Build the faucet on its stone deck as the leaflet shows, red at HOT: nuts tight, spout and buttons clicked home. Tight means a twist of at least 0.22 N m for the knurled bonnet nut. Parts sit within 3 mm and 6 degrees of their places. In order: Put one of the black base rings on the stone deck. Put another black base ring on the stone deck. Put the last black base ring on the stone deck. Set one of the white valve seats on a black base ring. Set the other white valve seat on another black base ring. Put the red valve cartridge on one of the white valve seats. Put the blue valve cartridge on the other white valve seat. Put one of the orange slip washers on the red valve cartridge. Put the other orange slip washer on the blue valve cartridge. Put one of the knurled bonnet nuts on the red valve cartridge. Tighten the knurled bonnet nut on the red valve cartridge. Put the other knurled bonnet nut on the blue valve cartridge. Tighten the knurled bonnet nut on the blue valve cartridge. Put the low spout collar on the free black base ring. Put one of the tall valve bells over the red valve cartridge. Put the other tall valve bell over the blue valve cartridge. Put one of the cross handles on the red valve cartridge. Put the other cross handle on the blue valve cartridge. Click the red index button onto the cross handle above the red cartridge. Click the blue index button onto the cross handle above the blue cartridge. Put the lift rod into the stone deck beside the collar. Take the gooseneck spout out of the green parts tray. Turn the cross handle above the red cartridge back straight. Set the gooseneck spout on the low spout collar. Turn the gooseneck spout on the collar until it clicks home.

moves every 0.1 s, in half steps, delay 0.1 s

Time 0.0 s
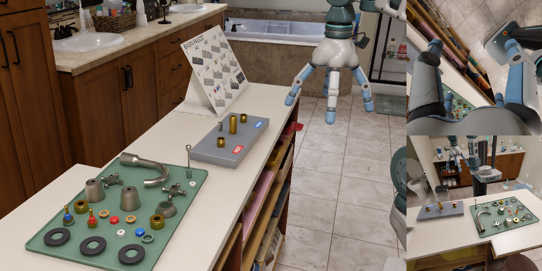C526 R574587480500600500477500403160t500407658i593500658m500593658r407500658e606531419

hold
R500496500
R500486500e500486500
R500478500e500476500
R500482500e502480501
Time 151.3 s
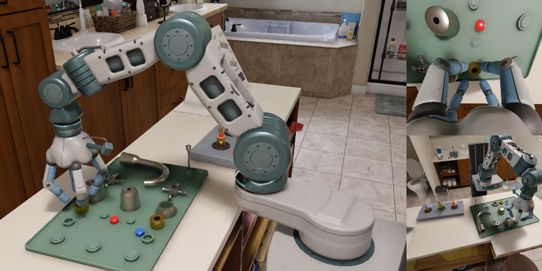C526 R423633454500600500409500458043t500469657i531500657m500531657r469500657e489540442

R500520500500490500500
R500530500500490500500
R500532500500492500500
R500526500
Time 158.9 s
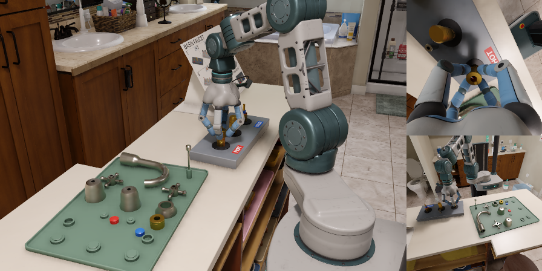C526 R511627526500600500477500403026t500477656i523500656m500522655r477500656e547530472

R499516497
R500516496
R502518496
hold
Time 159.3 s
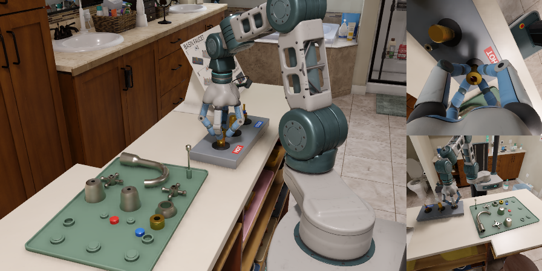C526 R511627526500600500477500403026t500477656i523500656m500522655r477500656e547530472

R503516499
R504516502
hold
R501516503
R499516502
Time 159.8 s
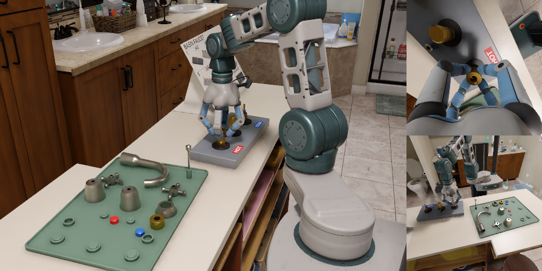C526 R511627526500600500478500403026t500477656i523500656m500522655r477500656e547530472

R497516501
R498516499
hold
R501516498
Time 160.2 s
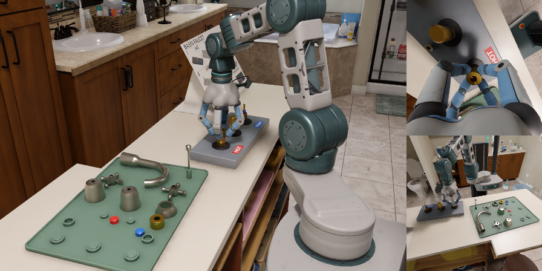C526 R511627526500600500477500403026t500477656i523500656m500522655r477500656e547530472

hold
hold
R498516499
R496516500
R496516498
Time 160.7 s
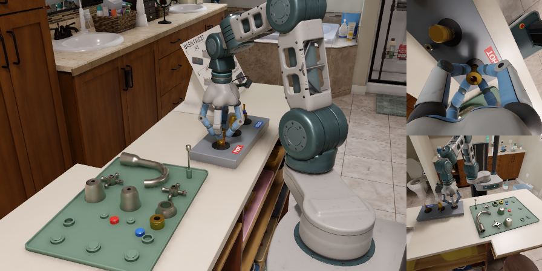C526 R511627526500600500477500403026t500477656i523500656m500522655r477500656e547530472

R498518495
R501516494
R505516496
R505516498
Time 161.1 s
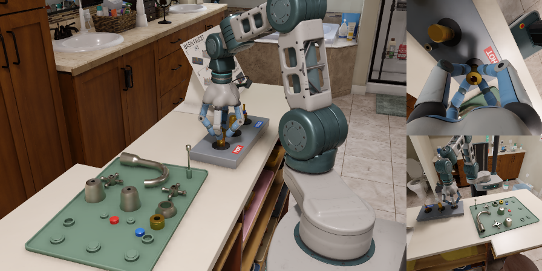C526 R511627526500600501477501403026t500477656i523500656m500522655r477500656e547530472

R504516500
R504516502
R503516504
R500516504
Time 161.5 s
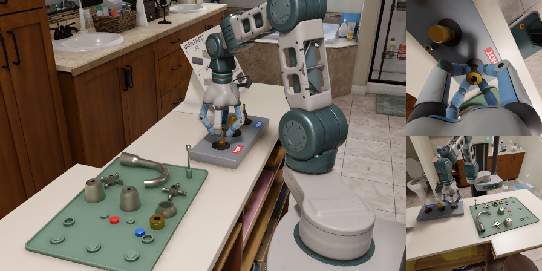C526 R511627526500600500478500403026t500477656i523500656m500522655r477500656e547530472

R498516504
R497516501
R496516498
hold
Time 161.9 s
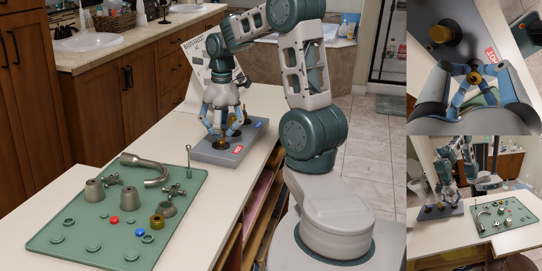C526 R511627526500600500477500403026t500477656i523500656m500522655r477500656e547530472

R501516498
hold
hold
R501508498
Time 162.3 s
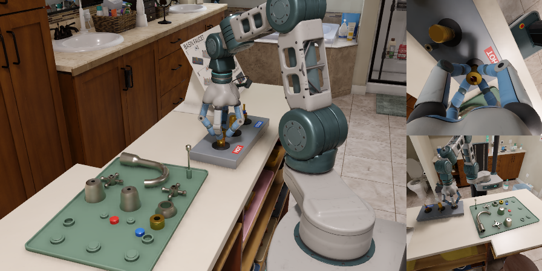C526 R511627526500600500477500403026t500477656i523500656m500522655r477500656e547530472

R501500498
R501496498
R501492498
R501492498t500513494i478500488
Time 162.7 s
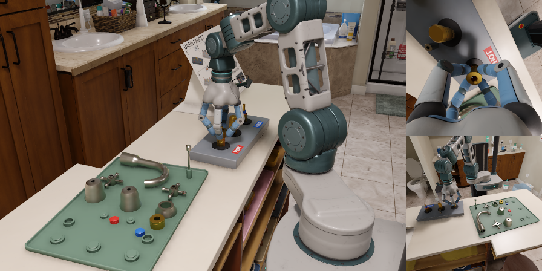C526 R511626526500600500477500403027t500477656i523500656m500523656r477500656e547530472

hold
hold
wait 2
R500502500
R500506500
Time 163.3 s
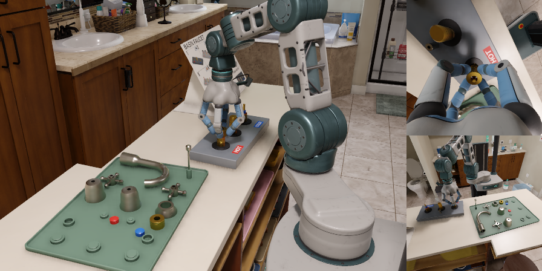C526 R511625526500600500477500403027t500477656i523500656m500523656r477500656e548530471

R500510500
R500512500
R500512500
R500512500
